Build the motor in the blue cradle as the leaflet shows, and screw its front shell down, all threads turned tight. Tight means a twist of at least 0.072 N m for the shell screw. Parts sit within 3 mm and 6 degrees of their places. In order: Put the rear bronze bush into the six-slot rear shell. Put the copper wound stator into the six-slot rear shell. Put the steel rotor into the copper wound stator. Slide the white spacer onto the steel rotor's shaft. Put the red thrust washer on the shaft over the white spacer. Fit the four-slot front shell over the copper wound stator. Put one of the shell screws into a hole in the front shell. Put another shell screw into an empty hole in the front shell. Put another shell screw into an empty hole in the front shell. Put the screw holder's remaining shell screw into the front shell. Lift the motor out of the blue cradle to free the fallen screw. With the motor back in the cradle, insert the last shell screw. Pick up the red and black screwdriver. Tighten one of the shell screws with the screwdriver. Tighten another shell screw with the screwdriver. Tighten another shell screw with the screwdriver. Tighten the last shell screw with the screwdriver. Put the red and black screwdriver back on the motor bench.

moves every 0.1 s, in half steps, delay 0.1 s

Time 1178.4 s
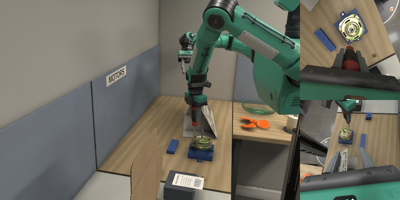C519 R556593624500574433400500501050e635561708 L557635560507600502550498413029e561510498

hold
L503502497500550500500
L503502495499600498500
L502502493499618498500
L502502493499618498500
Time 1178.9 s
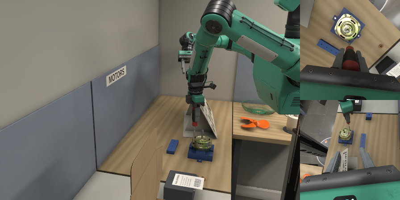C519 R556593624500574433400500501050e635561708 L558635560507600498505498400029e559513495

L503502495499618498500e480540483
L501502496499618498500
L501502496499618498500
L501502496499618498500e486530490
L499502496499618498500
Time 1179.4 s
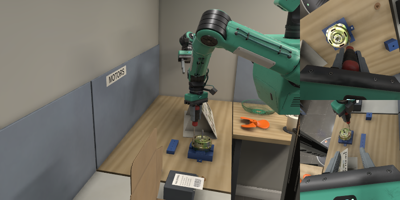C519 R556593624500574433400500501050e636562708 L557635560502600493413498451029e554522490

L499502496499620498500
L499502496499620498500e492520488
L499502498499618498500
L499502498497618499500
L502502499497618499500e493518483
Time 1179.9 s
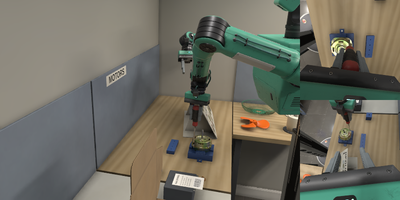C519 R556593624500574433400500501050e635561708 L556635560495600494417499556029e552527486

L501502497499618498500
L502502499499620498500e495518483
L502502499497620499500
L502502499497620499500
L502502499499618498500e494520481
